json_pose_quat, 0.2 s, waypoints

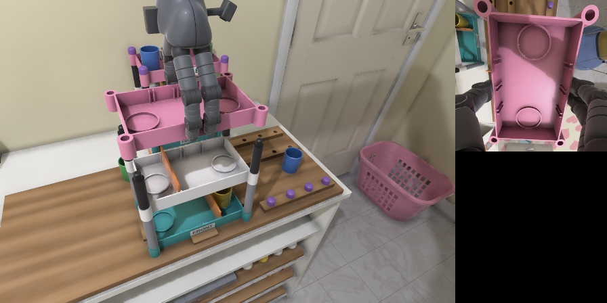R 700 -147 328, 0 -1 -100, -93 37 0, 120, tips 0 -72 177, 15 71 179, -15 71 179. Base. Camera 383 115 577, 48 -58 -66, -74 -67 6
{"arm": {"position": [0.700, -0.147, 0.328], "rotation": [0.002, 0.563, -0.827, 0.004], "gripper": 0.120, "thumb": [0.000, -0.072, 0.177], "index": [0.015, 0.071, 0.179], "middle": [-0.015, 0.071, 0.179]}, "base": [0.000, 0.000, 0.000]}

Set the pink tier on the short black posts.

{"arm": {"position": [0.698, -0.150, 0.311], "rotation": [0.005, 0.563, -0.827, 0.003], "gripper": 0.105, "thumb": [0.000, -0.039, 0.177], "index": [0.015, 0.044, 0.180], "middle": [-0.015, 0.046, 0.180]}, "base": [0.000, 0.000, -0.001]}
